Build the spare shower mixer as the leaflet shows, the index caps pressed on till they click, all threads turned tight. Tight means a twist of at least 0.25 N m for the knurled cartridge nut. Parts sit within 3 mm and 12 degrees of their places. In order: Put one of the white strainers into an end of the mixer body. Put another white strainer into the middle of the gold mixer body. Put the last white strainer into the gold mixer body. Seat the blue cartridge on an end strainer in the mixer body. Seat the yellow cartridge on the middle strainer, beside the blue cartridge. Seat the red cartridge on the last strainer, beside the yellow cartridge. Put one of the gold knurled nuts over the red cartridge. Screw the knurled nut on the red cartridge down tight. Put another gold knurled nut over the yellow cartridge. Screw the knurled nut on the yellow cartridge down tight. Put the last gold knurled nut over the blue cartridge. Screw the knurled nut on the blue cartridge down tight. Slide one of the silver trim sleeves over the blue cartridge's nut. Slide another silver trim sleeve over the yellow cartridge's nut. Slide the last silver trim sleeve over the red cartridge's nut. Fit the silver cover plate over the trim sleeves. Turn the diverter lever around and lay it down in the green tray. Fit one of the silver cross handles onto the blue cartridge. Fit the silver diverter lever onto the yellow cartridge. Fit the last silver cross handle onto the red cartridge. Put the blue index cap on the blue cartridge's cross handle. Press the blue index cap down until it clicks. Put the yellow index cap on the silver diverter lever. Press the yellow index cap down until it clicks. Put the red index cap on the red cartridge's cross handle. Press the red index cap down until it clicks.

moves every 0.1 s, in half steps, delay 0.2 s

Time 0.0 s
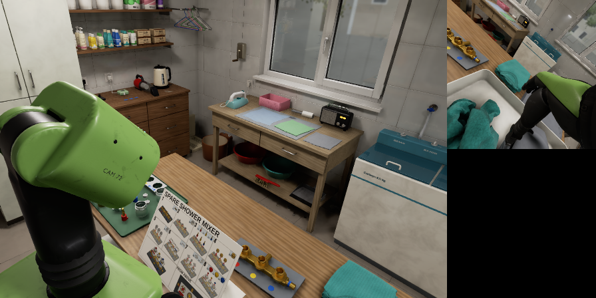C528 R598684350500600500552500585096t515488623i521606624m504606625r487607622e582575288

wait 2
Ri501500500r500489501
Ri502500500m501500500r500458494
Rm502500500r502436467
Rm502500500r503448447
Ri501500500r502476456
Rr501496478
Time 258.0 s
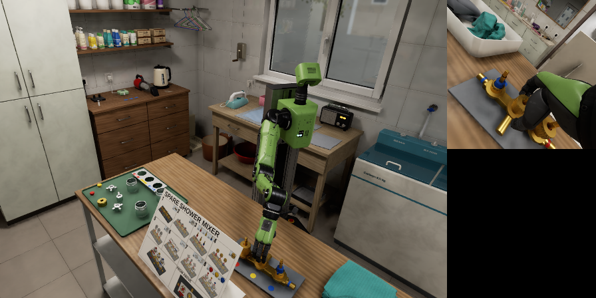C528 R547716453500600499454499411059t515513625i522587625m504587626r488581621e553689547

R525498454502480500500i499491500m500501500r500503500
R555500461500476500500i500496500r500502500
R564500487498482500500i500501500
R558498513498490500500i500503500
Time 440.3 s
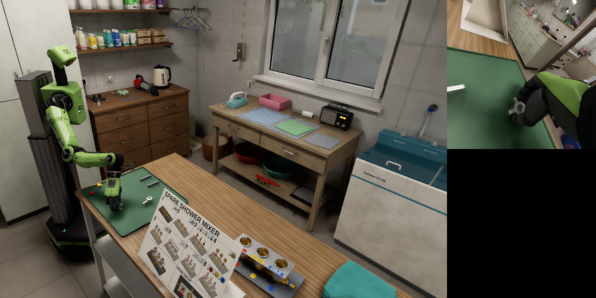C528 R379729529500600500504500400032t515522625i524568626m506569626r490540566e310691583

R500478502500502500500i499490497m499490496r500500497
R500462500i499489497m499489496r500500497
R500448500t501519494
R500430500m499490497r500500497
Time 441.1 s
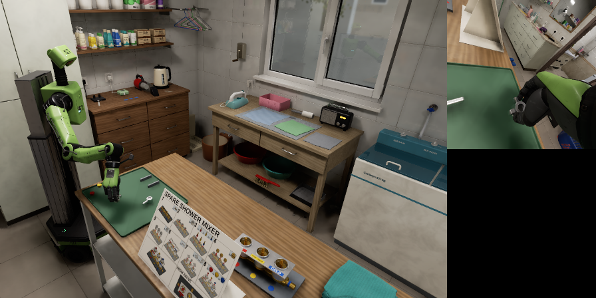C528 R379713529500600500503500400028t515526624i523568625m506568625r490540559e312686581

R515444554500484500500
R521468574500480500500r500501498
R523486588500476500500
R525496596500472500500
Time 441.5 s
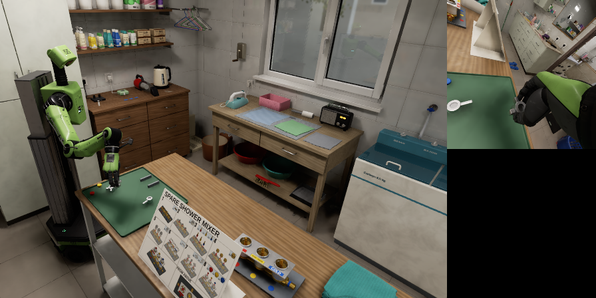C528 R381696537500600500512500401028t515526624i523568625m506568625r490541557e314682581

R527500596500470500500
R525500594500468500500
R525498590502466502500
R525498586502468502500
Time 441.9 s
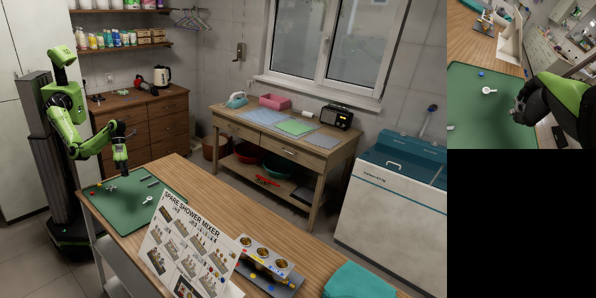C528 R386695556501600500532499405028t515526624i523568625m506568625r490542556e317689587

R523498580500470500500
R519500568500472500500
R517500556500478500500
R513498538502486500500
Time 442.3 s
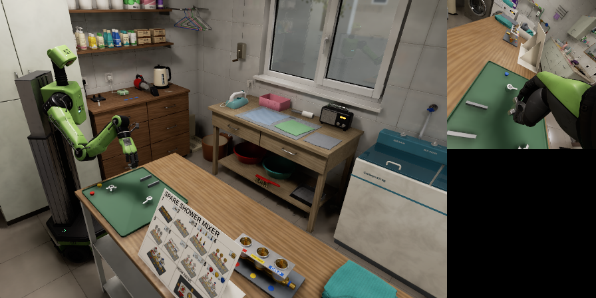C528 R390695574500600500554500416028t515526624i523568625m506568625r490542556e320694595

R506498518500494500500
R502498504500498500500
hold
hold
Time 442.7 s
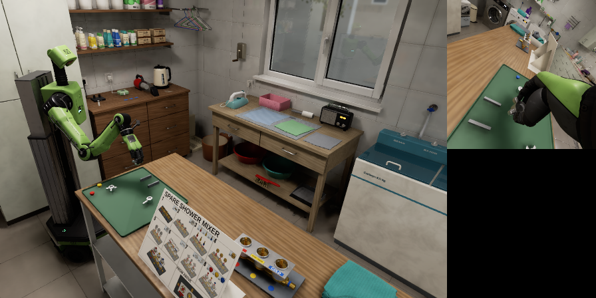C528 R393695583500600500563500422028t515526624i523568625m506568625r490542556e322695599

R500500502
hold
R500500502
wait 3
B501500502
B504500509
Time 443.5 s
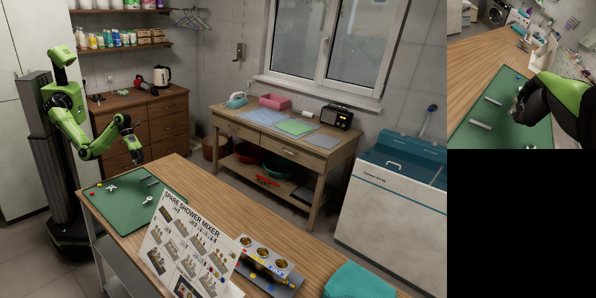C528 R393695583500600500563500423028t515526624i523568625m506568625r490542556e322695600

B508500520
R504500504 B511500530
B515501539
B519501548
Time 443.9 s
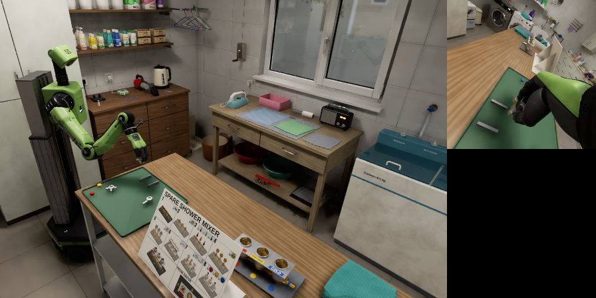C528 R399695589500600500567500425028t515526624i523568625m506568625r490542556e326695602

B522501555
R502500502 B524501561
R500500502500500500500 B527502568
R500500504 B529502573
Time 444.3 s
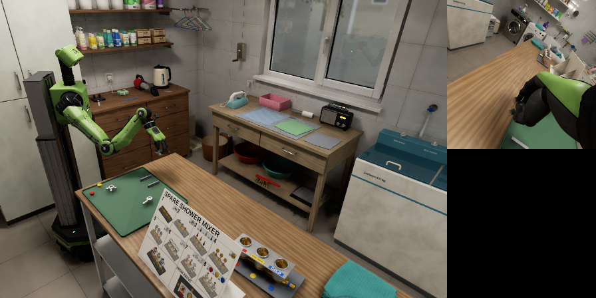C528 R420695615500600501577500437028t515526624i523568625m506568625r490542556e345695615

B530502576
B530502578
B530502579
B530502579
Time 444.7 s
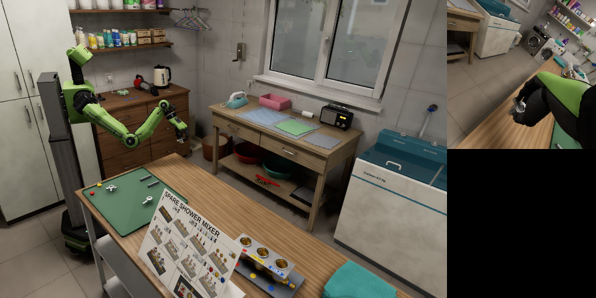C528 R444695658500600501590500456028t515526624i523568625m506568625r490542556e369696640

B529502576
B527502572
B525502567
B523502561
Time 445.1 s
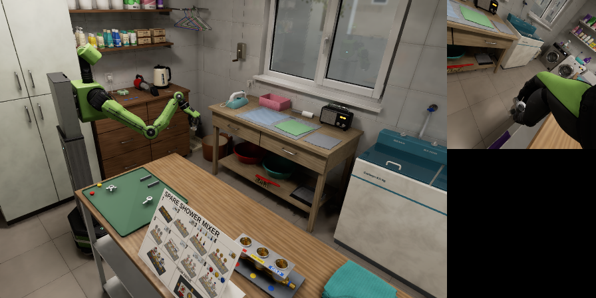C528 R457695706500600501598500478028t515526624i523568625m506568625r490542556e389696672

B520501552
B517501544
B514501536
R498496498 B510501527
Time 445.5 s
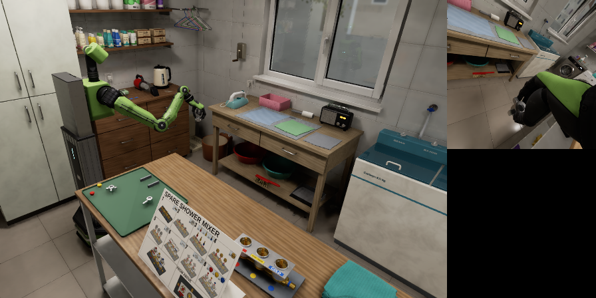C528 R460695743500600500600500495028t515526624i523568625m506568625r490542556e399696699

R500498498 B505501516
R500498496 B502501506
B504501500
B509501494
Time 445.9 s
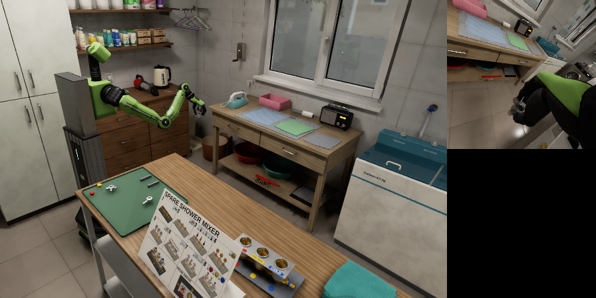C528 R459695757500600500600500501028t515526624i523568625m506568625r490542556e402696711

B515500488
B521500480
B527500475
R502500498 B532500469
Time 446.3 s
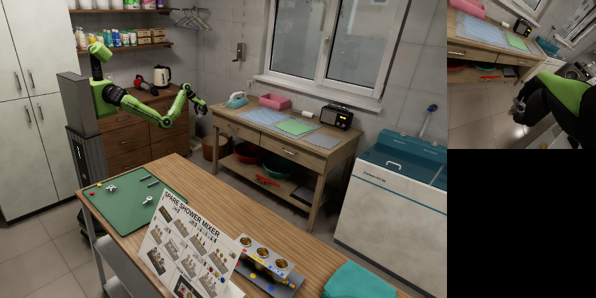C528 R463695757500600500600500500028t515526624i523568625m506568625r490542556e404696713

B537499463
R500500500500500500500 B542498458
B547498455
R502500500 B551497454
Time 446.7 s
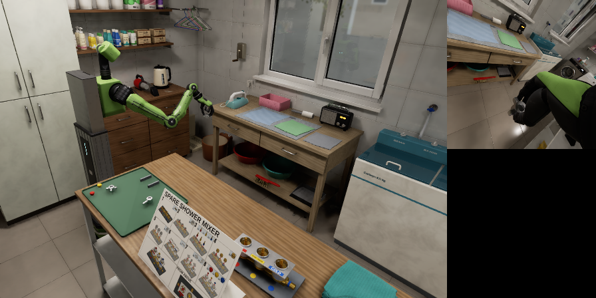C528 R476695754500600500600500492028t515526624i523568625m506568625r490542556e413696715

B556497450
B560496448
Ri500491497r500501500 B563496446
R500500498 B566496444
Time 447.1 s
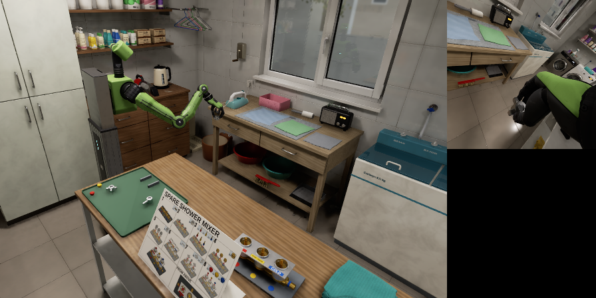C528 R495695746500600500598500478028t515526624i523568625m506568625r490542556e427696715

B568495444
B570495442
B573495442
B574495442
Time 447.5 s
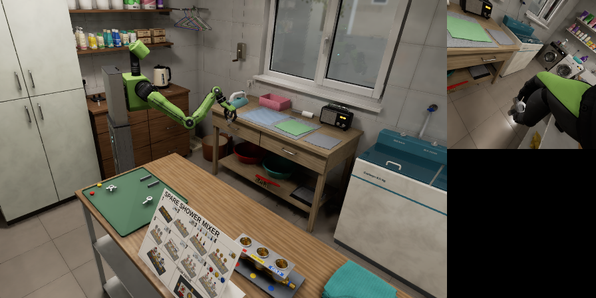C528 R519695732500600500592500462028t515526624i523568625m506568625r490543556e446696714

B575495441
B575495441
B574495442
B573495442
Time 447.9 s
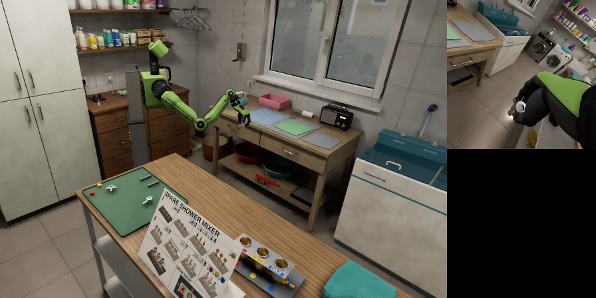C528 R542695714500600500584500446028t515526624i523568625m506568625r490543556e467696709

R498498498500500500500 B572495443
B570495445
B569496447
B567496449
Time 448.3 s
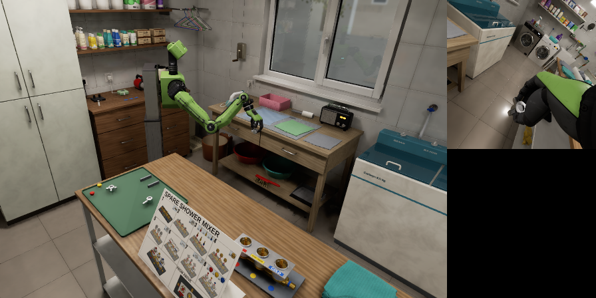C528 R561695691500600500573500431028t515526624i523568625m506568625r490543556e486696700

R500500500 B563496450
B560496453
B556497457
B552497461
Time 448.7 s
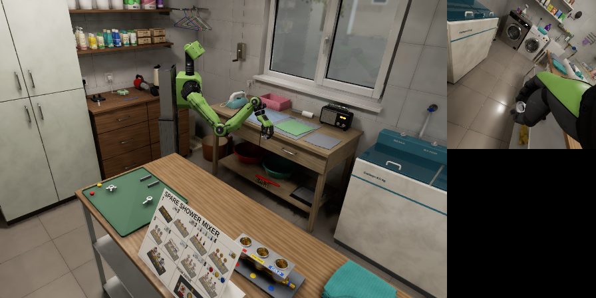C528 R574695668500600500561500420028t515526624i523568625m506568625r490543556e502695689

R500498502 B548498464
B543498469
B538498472
B533499477
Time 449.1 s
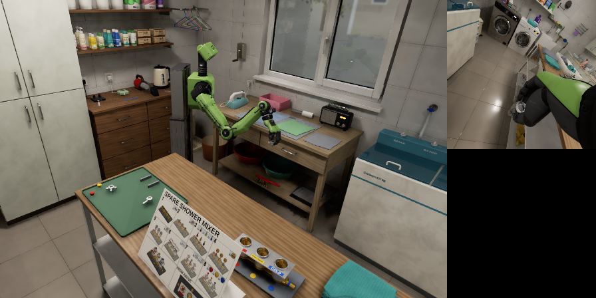C528 R583695650500600500550500414028t515526624i523568625m506568625r490543556e514695678

B528499483
R500498504 B523499486
B517499490
B511500495
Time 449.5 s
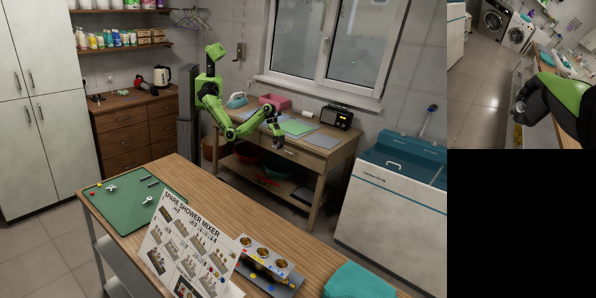C528 R586695637500600500543500410028t515526624i523568625m506568625r490543556e520695671

B505500497
B503500497
R498498500 B506500493
B512499488
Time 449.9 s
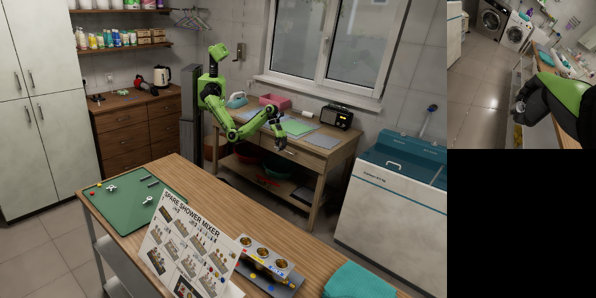C528 R588695635500600500542500409028t515526624i523568625m506568625r490543556e524696669

B518499485
B523499484
B529499481
B535499477
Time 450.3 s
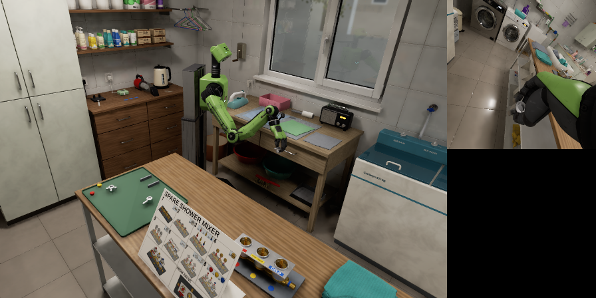C528 R588695628500600500538500407028t515526624i523568625m506568625r490543556e524696666

B540499474
B544499469
R500500498 B548499465
B553499461
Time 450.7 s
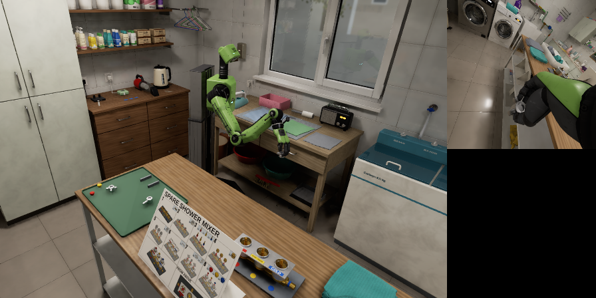C528 R590695614500600500530500404028t515526624i523568625m506568625r490543556e530696657

B558498457
B561498452
B564498450
R498500500 B566497448
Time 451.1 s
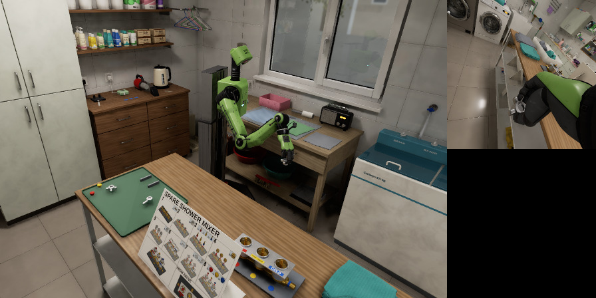C528 R592695592500600500517500401028t515526624i523568625m506568625r490543556e537695644

B568497444
B571497443
B573496442
B573496440
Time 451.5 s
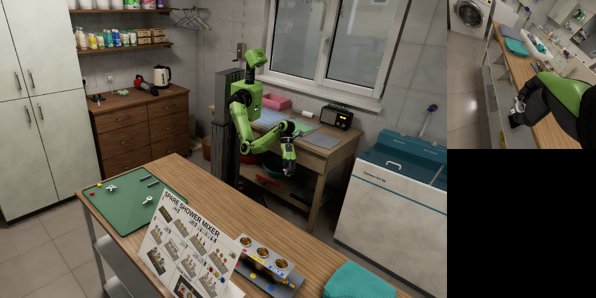C528 R589695566500600500501500400028t515526624i523568625m506568625r490543556e544696626

B574496441
B573496442
B574496440
B573496441
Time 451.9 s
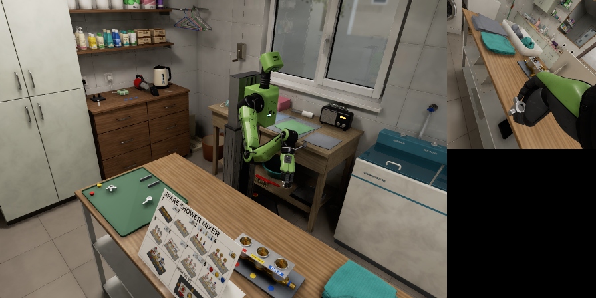C528 R582695538500600500483500401028t515526624i523568625m506568625r490543556e548696605

B572496442
B569496444
B567496446
B565496449
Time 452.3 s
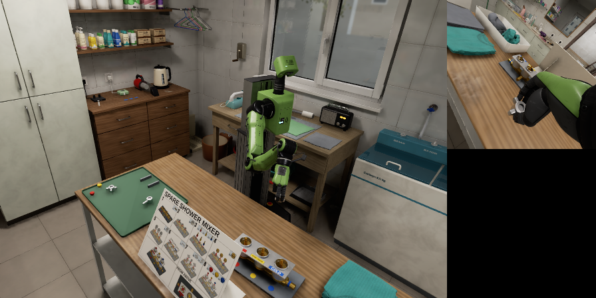C528 R569695511500600500465500406028t515526624i523568625m506568625r490543556e547696584

B561497452
B558497455
B555497457
B551498461
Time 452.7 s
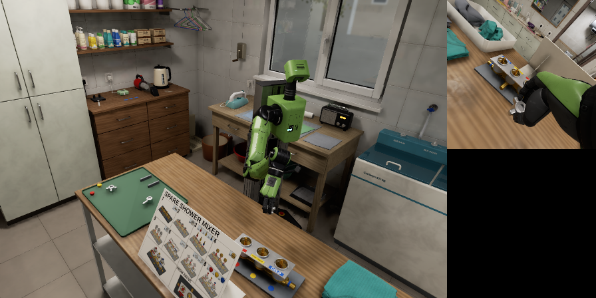C528 R554695491500600500451500413028t515526624i523568625m506568625r490543556e544696565

B546498466
B541498470
R500498502 B536499474
B530499479
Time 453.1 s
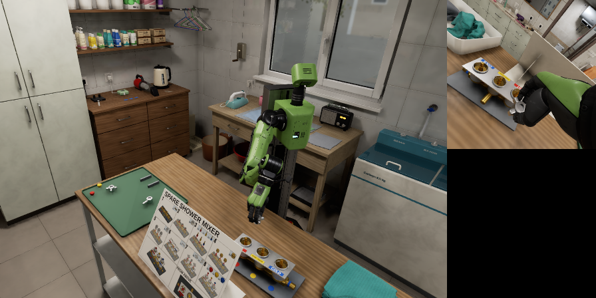C528 R540695476500600500441500420028t515526624i523568625m506568625r490543556e539696551

B525499482
R502498502i500492498 B520499487
R502498502 B514500492
B508500496
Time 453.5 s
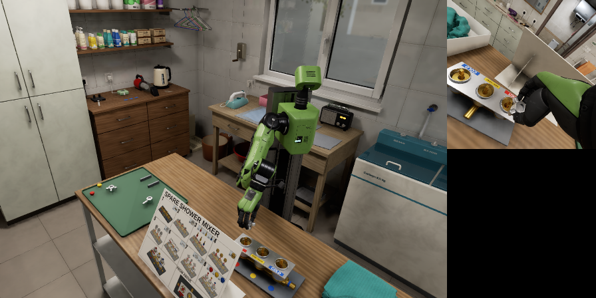C528 R531695469500600500435500424028t515526624i523568625m506568625r490543556e535696542

B503500495
B503500486
B508499469
R496500500 B514499453
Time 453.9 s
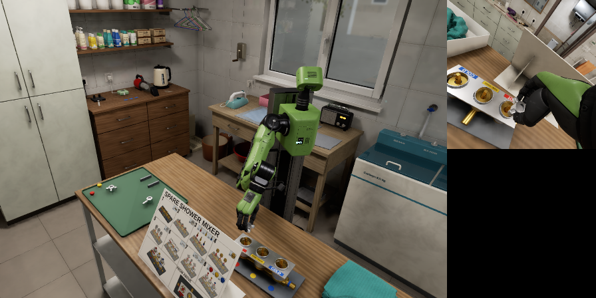C528 R530695467500600500434500425028t515526624i524568625m506568625r490543556e535696539

B517499444
B519499438
B520499436
B518499440
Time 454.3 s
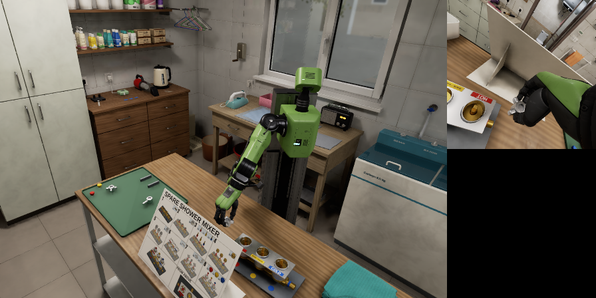C528 R507695473500600500424500435028t515526624i524568625m506568625r490543556e524696544

B515499448
B512499461
B507499477
R502498500
